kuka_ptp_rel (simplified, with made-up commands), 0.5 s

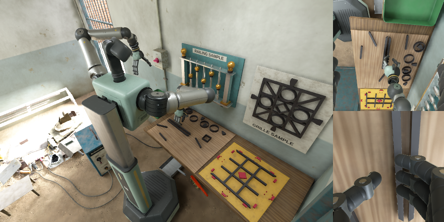R joints 75 25 -103 98 -72 -16 -5, 455 -93 64, -1 0 -100, -98 22 1, 18, tips 0 -18 145, 23 17 147, 0 17 147, -23 17 147. L joints -17 135 40 119 -63 45 -33, 444 247 488, 5 -18 -98, 98 -17 8, 126, tips 0 76 145, 23 -74 147, 0 -74 147, -23 -74 147. Torso joints 840. Base. Camera -403 -732 1058, 57 53 -63, 61 -78 -10

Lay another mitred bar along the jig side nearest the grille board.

R: PTP_REL {A1 -0.93, A2 -1.31, A3 -0.36, A4 -1.92, A5 0.83, A6 -0.44, A7 -0.64}
R: GRIP(17.9)
L: PTP_REL {A1 -0.01, A2 -0.03, A3 -0.06, A4 -0.03, A5 -0.01, A6 -0.02, A7 -0.08}
